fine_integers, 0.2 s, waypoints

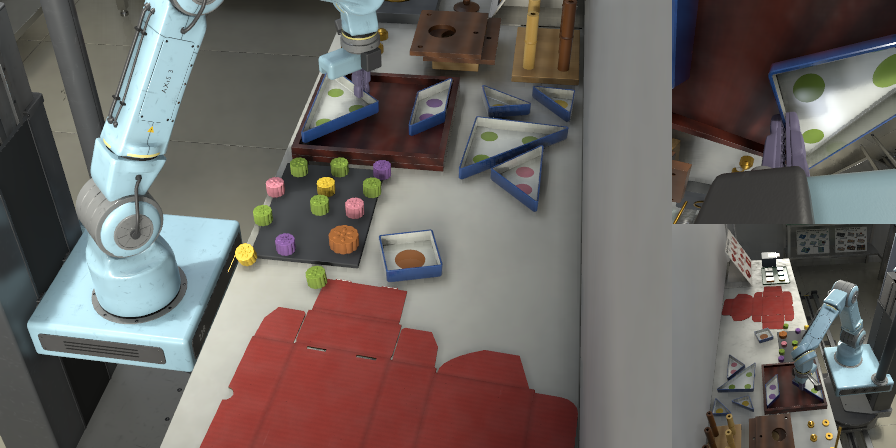R 403 353 46, 0 -1 -100, -71 -70 0, 2. Camera 694 -1077 942, -19 75 -64, 98 20 -6
40295,35314,4634,28928,-12109,35,244

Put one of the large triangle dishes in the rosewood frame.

40107,35340,4127,28907,-12085,10,0
